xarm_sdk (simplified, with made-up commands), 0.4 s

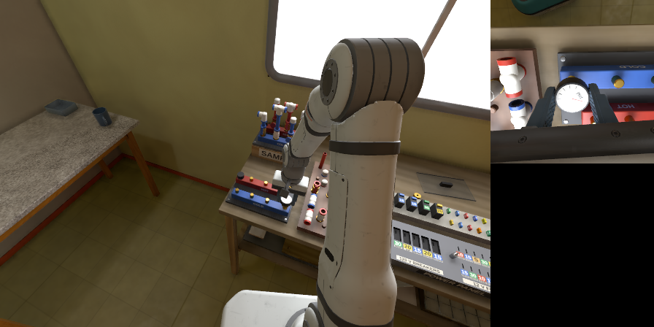R 483 45 70, -1 0 -100, 24 97 0, 41. Base. Camera 4 156 743, 69 5 -72, 8 -100 0
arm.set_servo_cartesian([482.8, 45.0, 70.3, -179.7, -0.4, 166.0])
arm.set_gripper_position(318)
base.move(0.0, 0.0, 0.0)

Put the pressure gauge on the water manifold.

arm.set_servo_cartesian([482.4, 44.7, 68.6, -179.8, -0.5, 167.2])
arm.set_gripper_position(241)
